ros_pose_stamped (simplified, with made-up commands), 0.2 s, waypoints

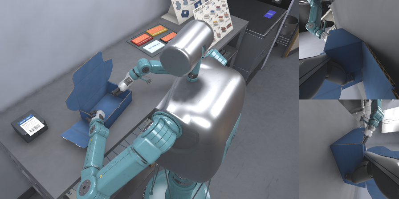R 520 -100 29, 64 2 -77, 0 100 2, 14, tips 14 44 123, 21 74 125, 4 73 125. L 513 146 40, 85 4 -52, -7 100 -4, 0, tips 13 -39 125, 21 -50 126, 5 -51 124. Base. Camera -160 666 1040, 35 -58 -73, -85 -53 2
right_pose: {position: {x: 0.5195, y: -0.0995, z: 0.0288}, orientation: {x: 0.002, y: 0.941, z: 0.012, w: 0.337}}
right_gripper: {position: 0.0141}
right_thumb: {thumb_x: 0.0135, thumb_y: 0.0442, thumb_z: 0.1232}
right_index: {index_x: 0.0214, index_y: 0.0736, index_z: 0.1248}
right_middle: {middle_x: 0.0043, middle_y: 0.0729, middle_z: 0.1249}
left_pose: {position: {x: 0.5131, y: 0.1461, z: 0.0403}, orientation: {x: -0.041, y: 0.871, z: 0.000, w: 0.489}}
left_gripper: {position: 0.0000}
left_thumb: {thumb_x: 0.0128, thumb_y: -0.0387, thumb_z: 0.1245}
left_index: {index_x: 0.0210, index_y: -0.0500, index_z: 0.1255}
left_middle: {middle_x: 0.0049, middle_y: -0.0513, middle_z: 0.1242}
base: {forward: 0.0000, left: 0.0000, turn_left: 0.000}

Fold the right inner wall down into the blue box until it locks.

right_pose: {position: {x: 0.5205, y: -0.0992, z: 0.0304}, orientation: {x: 0.000, y: 0.940, z: 0.011, w: 0.342}}
right_gripper: {position: 0.0006}
right_thumb: {thumb_x: 0.0181, thumb_y: 0.0707, thumb_z: 0.1102}
right_index: {index_x: 0.0201, index_y: 0.0580, index_z: 0.1208}
right_middle: {middle_x: 0.0043, middle_y: 0.0631, middle_z: 0.1218}
left_pose: {position: {x: 0.5138, y: 0.1480, z: 0.0313}, orientation: {x: -0.040, y: 0.866, z: 0.003, w: 0.498}}
left_thumb: {thumb_x: 0.0204, thumb_y: -0.0696, thumb_z: 0.1095}
left_index: {index_x: 0.0185, index_y: -0.0271, index_z: 0.1136}
left_middle: {middle_x: 0.0049, middle_y: -0.0455, middle_z: 0.1216}
base: {forward: 0.0000, left: -0.0001, turn_left: 0.000}
